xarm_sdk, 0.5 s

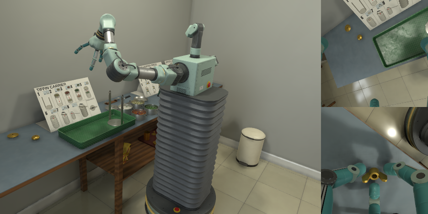R 358 -472 779, 0 9 -100, -7 99 9, 32, tips 0 -24 147, 21 12 147, -21 12 147. L 423 498 1262, 47 14 -87, 3 -99 -14, 142, tips 0 82 147, 71 -41 147, -71 -41 147. Base. Camera -668 1412 1564, 51 -78 -38, -82 -57 7
right.set_servo_cartesian([357.6, -471.8, 778.8, 174.9, 0.1, -176.1])
right.set_gripper_position(190)
right.move_thumb(0.0, -23.7, 146.8)
right.move_index(20.7, 12.1, 146.5)
right.move_middle(-20.7, 11.9, 146.8)
left.set_servo_cartesian([423.1, 498.4, 1261.6, -170.8, -27.9, -2.8])
left.set_gripper_position(850)
left.move_thumb(0.0, 82.0, 146.6)
left.move_index(71.1, -41.0, 146.5)
left.move_middle(-71.1, -41.0, 146.5)
base.move(0.0, 0.0, 0.0)

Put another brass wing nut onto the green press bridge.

right.set_servo_cartesian([357.3, -471.3, 776.8, 175.0, 0.1, -176.1])
right.set_gripper_position(7)
right.move_thumb(0.0, -13.5, 146.8)
right.move_index(12.8, 7.5, 146.6)
right.move_middle(-10.9, 6.1, 146.9)
left.set_servo_cartesian([423.0, 498.3, 1261.7, -170.9, -27.9, -2.8])
